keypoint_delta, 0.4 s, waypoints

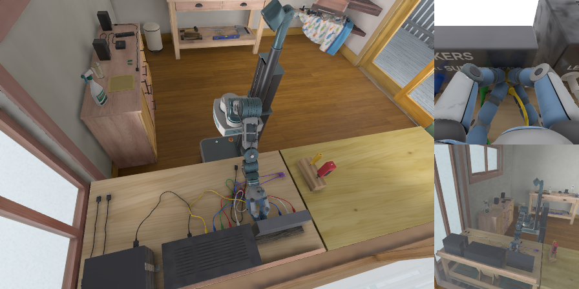R 278 997 262, 20 48 -85, -77 62 17, 21, tips 0 -16 158, 16 0 158, 0 24 160, -9 0 154. Base. Camera 1083, 5 82 57, 100 -7 0

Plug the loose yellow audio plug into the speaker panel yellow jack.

R502500492486512502514489495t500500500i499500500m500478490r503500499 B500500500
